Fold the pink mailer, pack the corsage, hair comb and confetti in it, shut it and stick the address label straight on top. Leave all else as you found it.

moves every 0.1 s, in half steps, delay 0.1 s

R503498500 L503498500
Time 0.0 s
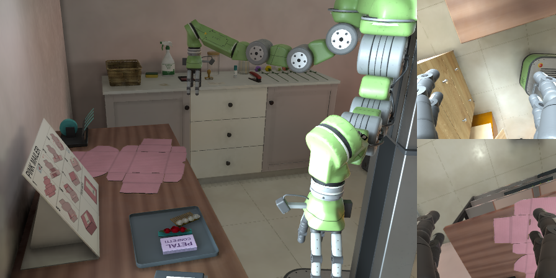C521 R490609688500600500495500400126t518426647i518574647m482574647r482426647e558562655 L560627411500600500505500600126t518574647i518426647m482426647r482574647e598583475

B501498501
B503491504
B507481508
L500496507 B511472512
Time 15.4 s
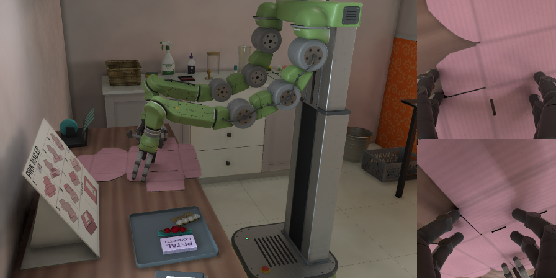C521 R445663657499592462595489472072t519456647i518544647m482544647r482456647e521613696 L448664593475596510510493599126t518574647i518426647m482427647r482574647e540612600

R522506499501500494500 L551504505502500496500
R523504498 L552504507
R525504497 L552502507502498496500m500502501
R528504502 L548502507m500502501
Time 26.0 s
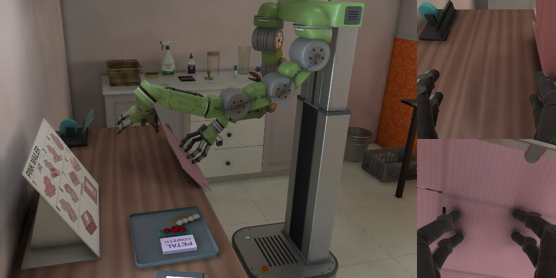C521 R486666637430569482540517410072t519457647i518544647m482545646r482456646e573630709 L437630614472569567595507532126t518573647i518426647m482426646r482574647e527598592

R483516500508500470500r500499502 L487522512
R483516500508500470500i500502500m500498501 L488524511t500502499
R484518499509500469500 L490526510
R484518499510500466500 L493530510t500503499
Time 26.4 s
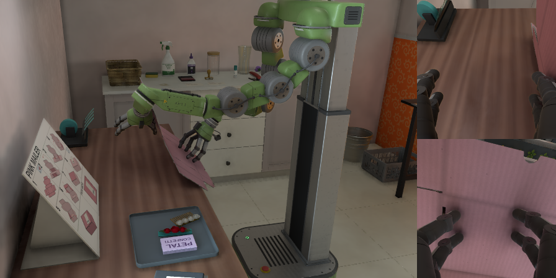C521 R485666636444582486543514411072t519457647i518544647m482545647r482456646e568627702 L435634616472569567594507532126t518572647i518426647m482426646r482574647e526598593

R486520501510500463500i500502500 L497534510499500498500t500504498
R486520501511500460500 L499534508
R487520502511500460500 L500534507500502497500t501504498
R490522503510500463500 L505534506
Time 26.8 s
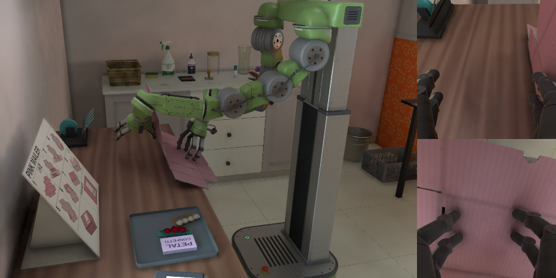C521 R484665636466594491546508411071t519457647i518544647m482544647r482456647e557622693 L435640618473570567595507532126t518573647i518426647m482426646r482574647e526599594

R491522501510500466500i500502500 L510530507500504497500
R492524503509500469500 L513530508500504497500t500503499
R495524504508500470500 L512528506500504497500
R495524504507500472500 L512524506t500504499
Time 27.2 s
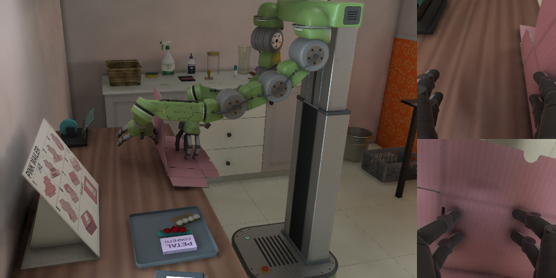C521 R483665636487599497547503412072t519457647i518544646m482544647r482456647e547616686 L436646620476570568596505529126t519573647i518426647m482426646r482574647e526600595

R498524504506500478500m500498500 L511518505500502497500
L507510502
R504524505502498493500 Lr500502499
Rr500499501 Lr500503499
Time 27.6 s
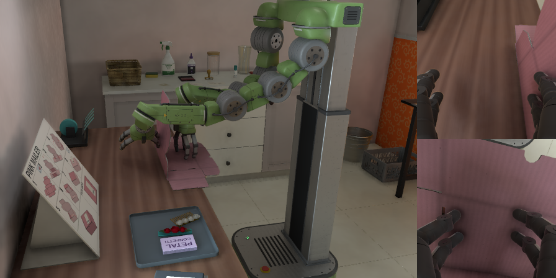C521 R483665636498600499547500412072t519457647i518545646m482544647r482456647e543613684 L438649620478570568596503528126t518574647i518426647m482426646r482572647e527601595

hold
R505524506500500497500 L503500500r500504499
R505528506 L507502502
R508530507i500501501 L512502503500502497500t500502499r500504498
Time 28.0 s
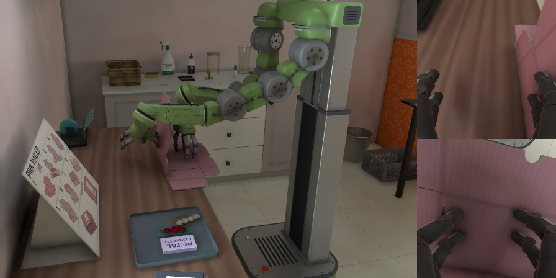C521 R482665636498600499548500412072t519457647i518545646m482544646r482456647e543613684 L438649620478570568596503528126t519575647i518426647m482426646r482572648e527602595

L516504505
L519506506r500506497
Rm500498501 L523510508500502497500
R508530507r500500501 L523512508t500499500r500509496
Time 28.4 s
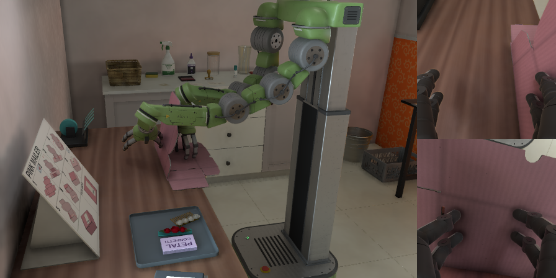C521 R482665636498600499548500412072t519457647i518544646m482544646r482455646e543613684 L441650621479570568596502527126t519576646i518426647m482426646r482569648e529604595

Rt499499500i500501502 L523514508500502497500
L523518508500502497500t500498501r500513495
Rr500501501 L520520507500502497500r500516494
L518520507r500518493
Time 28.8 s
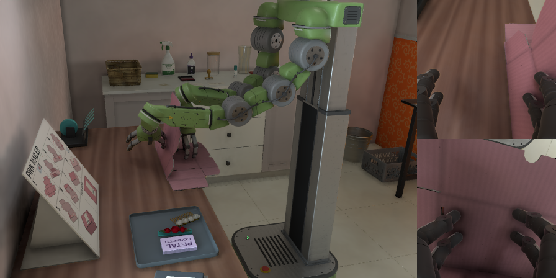C521 R483665635499600499548499412072t518456647i518544646m482543647r482455646e543613684 L445651622481570569597501526126t519574647i518426647m482426646r482565649e532607596

Rm500499500 Lr500520493
Lr500521492
L505510504r500522491
Rr500502501 Lr500522490
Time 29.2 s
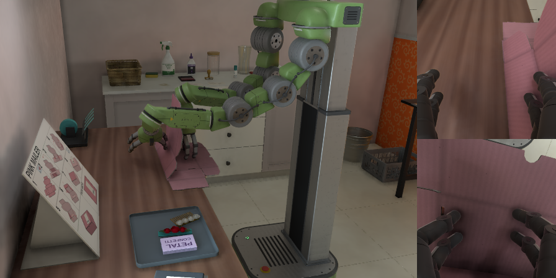C521 R483665636499600499548499412072t518456647i518544646m482543647r482455646e543613684 L446652623482570569597500525126t519574647i518426647m482426646r482568649e533608596

Rt501499500 Lr500523489
Lr500524489
Rm500499500 Lr500525488
Rm500499500 Lr500525487
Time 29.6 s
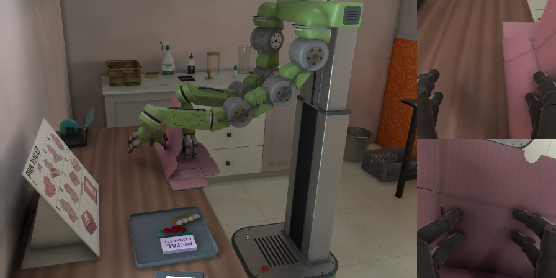C521 R483665636499600499548499412073t519456647i518544646m482544647r482455646e543613684 L446652623481570569597501525126t519574647i518426647m482426646r482572649e533608596

Rm500499500 L507508502
Rm500499500r500502502 Lr500518488
Rt499500500 Lr500518487
Rm500499500r500503502 Lr500518487
Rm500499500 Lr500517487
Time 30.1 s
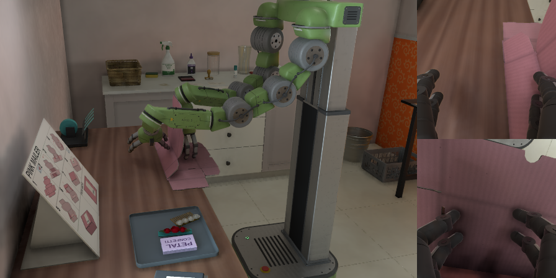C521 R482665636499600499548500412073t519455647i518545646m482544647r482456647e543613684 L446653623481570569597500526126t519574647i518426647m482426646r482578646e533608597

Rm500499500 Lr500516486
Ri500500502m500500499 Lr500512488
Rm500501500 Lr500509491
Rm500501500 Lr500508494
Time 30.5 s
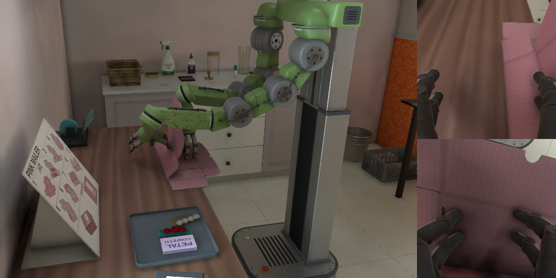C521 R482665636499600499548500412073t518455647i518545647m482543646r482456647e543613684 L446653623482570569597500526126t519574647i518426647m482426646r482580640e533608597

Lr500506497
L495498496r500506499
Rr500502501 L484492492500500503500r500505500
L471488487498498504500r500503501
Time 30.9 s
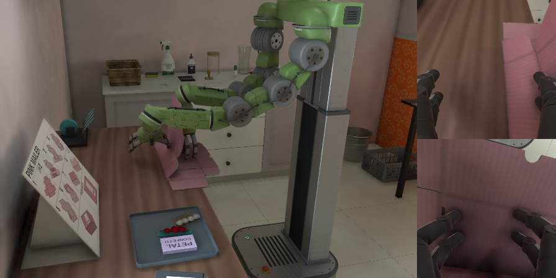C521 R482665636499600499548500412073t518455647i518545647m482544647r482456647e543613684 L445652623481570569597501526126t519574647i518426647m482426646r482581640e531607596

Ri500500501 L462488486498496504500r500501502
L455492483498494507500r500498503
Ri500499501 L454498481499492508500r500496504
L459504485498494507500r500495504
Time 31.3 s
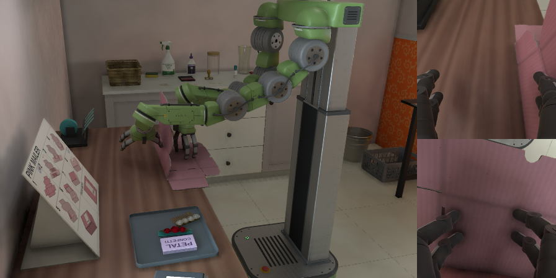C521 R482665636499600499548500412073t518455647i518545646m482544647r482456647e543613684 L436650619476569568595504529126t519574647i518426647m482426646r482581643e526600594

L470508490498496504500r500495503
Rr500503501 L484506495r500495502
Lr500496501
hold
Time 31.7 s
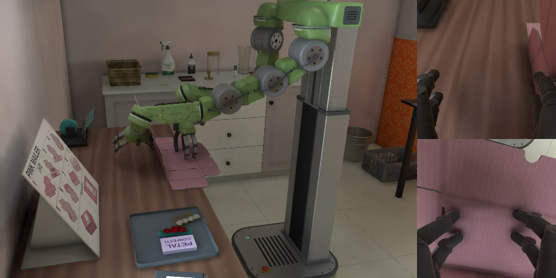C521 R482665636499600499548500412073t518455647i518545646m482544647r482456646e543613684 L432651618474570567595506531126t519574647i518426647m482426646r482575646e522595593

hold
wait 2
L501498502
Ri500498502
Rm500499500 L501500502
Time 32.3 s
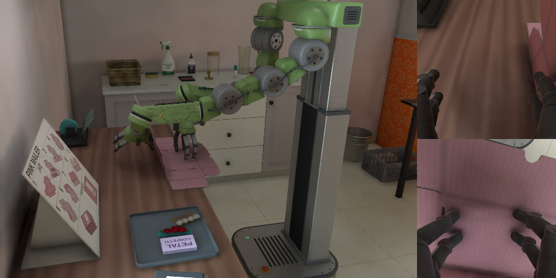C521 R482665636499600499548500412073t518455647i518545646m482544647r482456646e543613684 L432651618474570567595506531126t519574647i518426647m482426646r482574646e523595593

hold
hold
L501502474
L503502446500498503500
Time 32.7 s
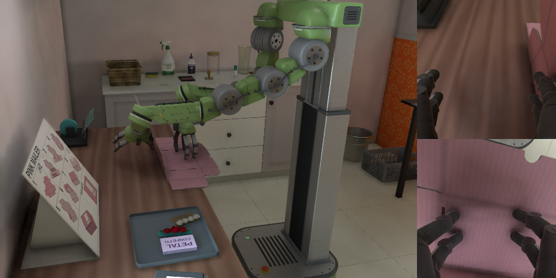C521 R482665636499600499548500412073t518455647i518545647m482544647r482456646e543613684 L432651616474570567595506531126t519574647i518426647m482426646r482574646e522595593

L509500417498498504500
L517500401497498502500
L521494393494496502500
L524492394494496502500
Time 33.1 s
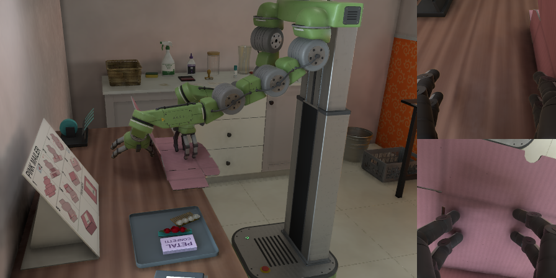C521 R483665636499600499548500412073t518455647i518544647m482544647r482456646e543613684 L435650597471570565594509533126t519574647i518426647m482426646r482574646e524593583

L527494394494496502500
R508532507i500498501 L527494394494496502500t500498500i500503500m500503500r500497500
L535492398491496501500t500492500i500509500m500509500r500491500e521502457
Rr500504502 L542488408487498502500t500489500i500512500m500512500r500488500e535528470
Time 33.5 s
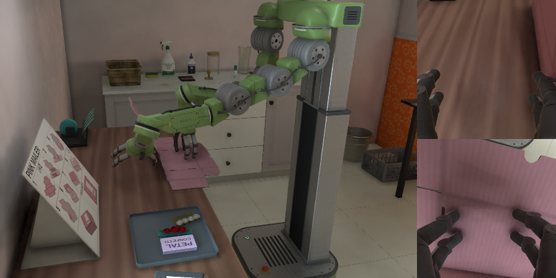C521 R483665636499600499548500412073t518455647i518544647m482544647r482455646e543613684 L441649574468573560593512535125t519571647i518430647m482430647r482570647e528590573

L556488444483498500500t500490500i500511500m500512500r500488500e552574499
Ri500498501m500501500 L563482481478498501500t500492500i500511500m500511500r500489500
L572482504477500502500t500494500i500511500m500512500r500489500
Rr500505501 L586476516471502501500t500495500i500511500m500512500r500488500
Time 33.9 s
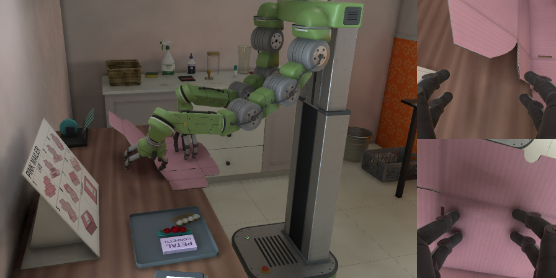C521 R483665635499600499548500412072t518455647i518544646m482544646r482455647e543613684 L454645566465580549592519534099t519559647i518444647m482444647r482556647e540607576

L599474524468502501500t500494499i500511500m500511500r500489500
Rr500505501 L603474529466502500500t500493499i500511500m500512500r500488500
L601476533466504500500t500492500i500511500m500512500r500488500
L590480538467510502500t500491500i500512500m500512500r500488500
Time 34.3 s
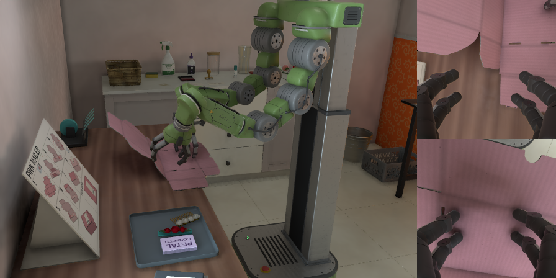C521 R483665636499600499548500412073t518455647i518544646m482544646r482455647e543613684 L476640570464589527592529527078t519551647i518457647m482458647r482542647e557619588

Ri500497502 L576488546470516502500t500491500i500512500m500511500r500489500
L561496550471522504500t500491500i500505500m500505500r500495500
R508528507r500505501 L551500552472524503500t500491500i500505500m500504500r500495500
R505518506e505512504 L543502553472526503500t500489500i500503500m500502500e553510543
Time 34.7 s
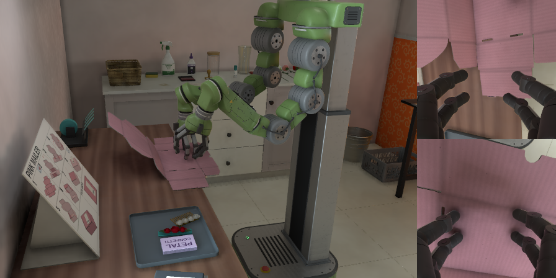C521 R483665636499600499548500412073t518455647i518544646m482544646r482456647e543613684 L490638579463592512593536508058t519540647i518466647m482467647r482533647e570625598

R500504507503502498500e497504500 L539502553474528504500t500497500i500508499m500508499r500492499e553510538
R487492509502506499500r500505501e489490498 L542502554474528504500t500487497i500523494m500522494r500478494
R472482513500508500500e479482495 L544502554474528504500t500497500i500501500m500500499r500501500
R455480516500510500500i500498500r500499500 L543500553474526504500i500495501m500494501r500506501
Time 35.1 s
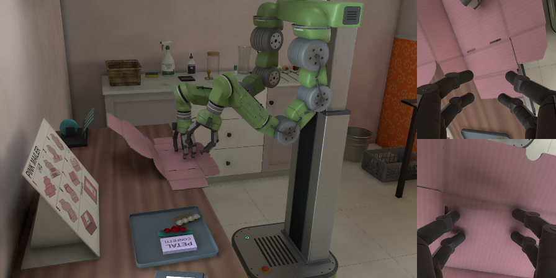C521 R481664637500600500545500411072t518455647i518543648m482544646r482460647e542612683 L497639588461592502591539485035t519530646i518479645m482479644r482521644e578628605

R445488516500508500500i500501499r500497499 L543504553475526506500m500488503
R440494516500508500500r500496499 L541508552475526506500
R443500514501508502500i500502499 L538514552475526506500
R465510510 L537518554476526508500
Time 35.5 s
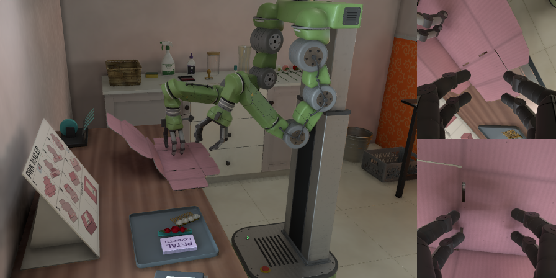C521 R467662640501600500539500408072t518455647i518543647m482544646r482457647e532608681 L506640600456589491583537458046t519531647i518469647m482469647r482531647e593634610

R491522504 L536520556477526509500
R507524502498500501500 L534524554475526510500e580504484
R511522502 L534526554475526510500e580492471
R512522503 L534528554475526510500e574486459
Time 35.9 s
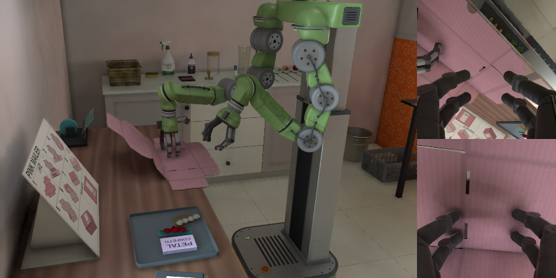C521 R466665640500600500538500408072t518455647i518543646m482544646r482456646e531609681 L513645611447583484570533437046t519531647i518469647m482469647r482531647e609635607

R512528503 L532528554475528510500e558488448
L529528553475528510500
Rt501501500i500502501 L531528552477526512500
L528530552477526512500
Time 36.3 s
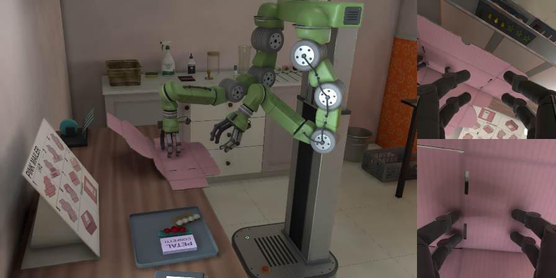C521 R466665640499600499538500408072t518455646i518543646m482544646r482455646e532609681 L520650623437575481554524419046t519531647i518469647m482469647r482531647e618633595

L528534552475526510500
Ri500503501r500502501 L523548548475526510500
Rt500502500 L515564541474524512500
Ri500503502m500501501 L504586529475522510500
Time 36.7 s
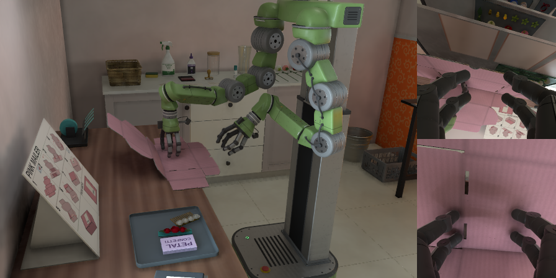C521 R466665640499600499538500408071t519455646i518543646m482544646r482455646e532609682 L524658631429567480538514409046t519531647i518469647m482469647r482531647e616632586

Rr500502502 L490598517479518508500
Ri500504502 L462592503483514507500
L440572492486510505500
Rt500499500r500502501 L433540487
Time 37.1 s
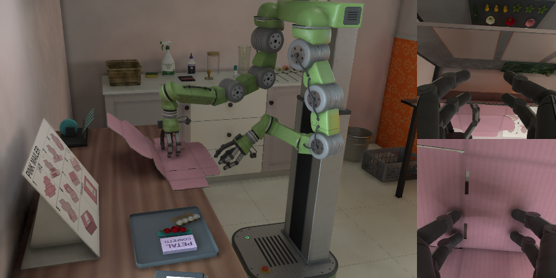C521 R466665640499600499538500408070t519457646i518543646m482544647r482455647e532609682 L518678634422559479526500403046t519531647i518469647m482469647r482531647e614635587

L439514485
Ri500505501r500503501 L460500489
hold
Rm500501500
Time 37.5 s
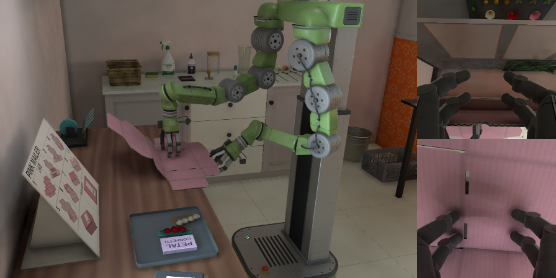C521 R466665640499600499538499408071t519456646i518543646m482544647r482456647e532609682 L509680632422559479525499403046t519531647i518469647m482469647r482531647e614636592

hold
Ri500505501
Ri500506501 L503494500
Rm500501500 L507486500
L510476500500502500500
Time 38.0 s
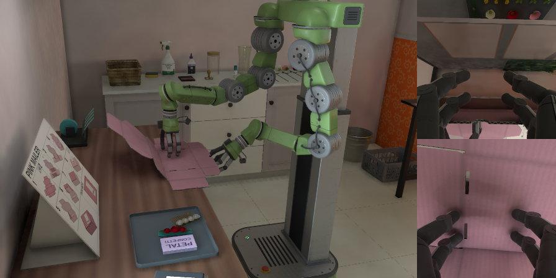C521 R466665640499600499538500408071t519456646i518543646m482544647r482456647e532609682 L510679632422559479525500403046t519531647i518469647m482469647r482531647e614636592

L512470499
L508466501
L506466501
L498464501502500499500
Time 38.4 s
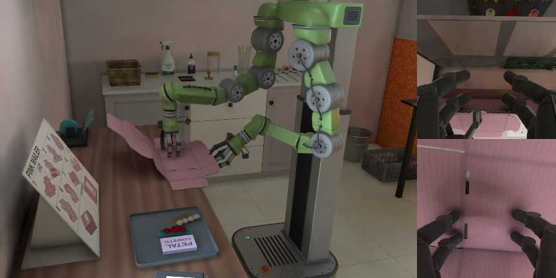C521 R466665640499600499538500408071t519456646i518543646m482544647r482456647e532609682 L512673632422559480524500403046t519531647i518469647m482469647r482531647e615635590

Ri500506502 L494462499502500496500
L492462499501500494500
Ri500507501 L488462497501500492500
Ri500507501 L482466496502500489500
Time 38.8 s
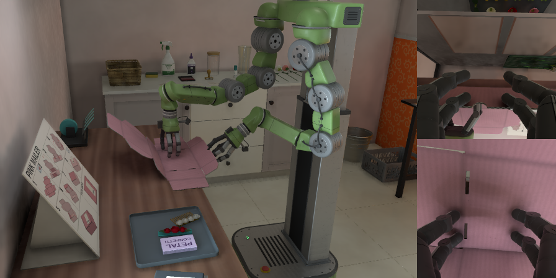C521 R466665640499600499538499408071t519456646i518543647m482544647r482456647e532609682 L511666632424562481524500403046t519531647i518469647m482469647r482531647e615635591

Rm500499500 L476468495502498489500r500499500
Rm500499500 L474472494503498490500
L471476494503500490500
Ri500507501 L467480492502500489500
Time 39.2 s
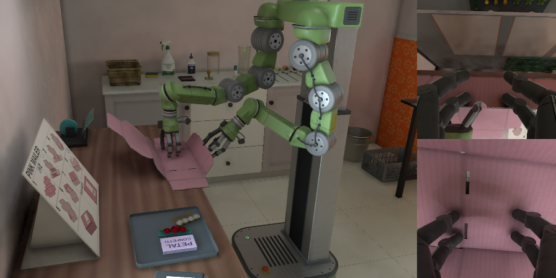C521 R466665641499600499538500407072t519456646i518544647m482544647r482456647e532609682 L506659630429569483525501403046t519531647i518469647m482469647r482531647e611636599

Rr500502501 L464484492502500489500
L464488492502500489500
L461490491502500489500r500499499
Ri500508501 L461496491502500489500
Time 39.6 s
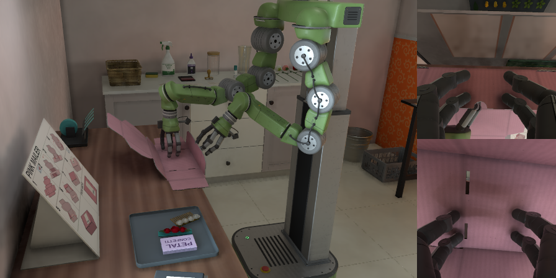C521 R466665640499600499538500407072t519456646i518544647m482544647r482456647e532609682 L499656629435575484525500403046t519531647i518469647m482469647r482531647e603637606

L461500491503500490500
L463506490503500490500
L464510492501500492500
L470512492501500492500
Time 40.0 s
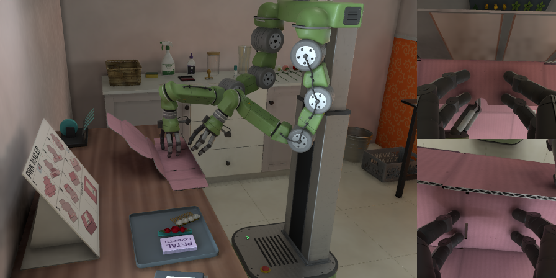C521 R466665641499600499538500407072t519456646i518544647m482544647r482456647e532609682 L493656627440578485524501403046t519531647i518469647m482469647r482530646e597637610

L478512494r500500501
Rr500501501 L486508495500498497500r500501501
Lm500499500
Ri500508501
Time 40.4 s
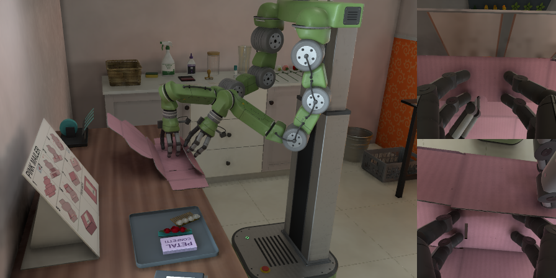C521 R466665641499600499538500407072t519456646i518544647m482544647r482456647e532609682 L489658626442580485525500403046t519531647i518469647m482469647r482530646e592637611

hold
hold
Lr500502501
Rm500499499
hold
Lr500503501
Rm500501500
Rr500500501
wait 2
Ri500509501 L500502500500502497500r500503500
L508498501504500492500r500504500
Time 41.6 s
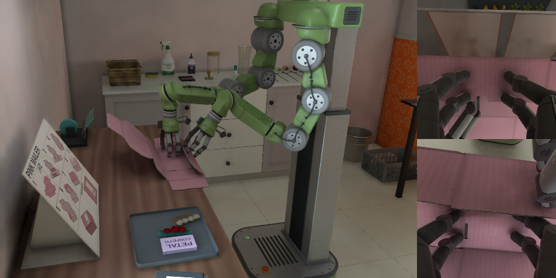C521 R466665641499600499538500407072t519456646i518544647m482544646r482456647e532609682 L489658626443581485525500403046t519531647i518469647m482469646r482530647e592637612

L518492504505500486500
L530486508505500484500
L543486511505500479500r500502501
L548492512506500474500r500501501e488492504
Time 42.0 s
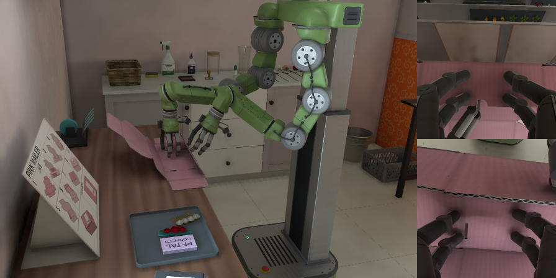C521 R466665641499600499538500407072t519456646i518544647m482544646r482456647e532609682 L496656628452587488525500403046t519531647i518469647m482469646r482533647e591635612

L545500511508500470500r500500501e482494506
L536504508508500474500r500499500
L528506507505500479500r500498500
Rr500499501 L515506504
